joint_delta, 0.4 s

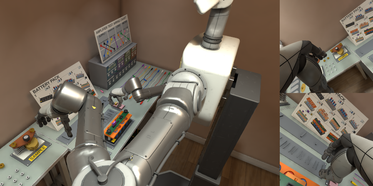R joints 16 23 -54 110 -10 -79 62, 531 -84 132, 7 -1 -100, 100 2 7, 25, tips 15 30 134, 26 71 135, 7 72 135, -11 43 70. L joints -15 98 6 144 53 -58 64, 464 401 424, 0 0 -100, -100 0 0, 104, tips 9 10 133, 25 -112 135, 7 -113 135, -11 -113 131. Torso joints 929. Base. Camera -19 739 1013, 33 -71 -62, -89 -46 5

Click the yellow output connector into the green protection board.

R506578558432577624474499t500501500i501499500m500500500r500500501 L499499502500501499499500 B500500500
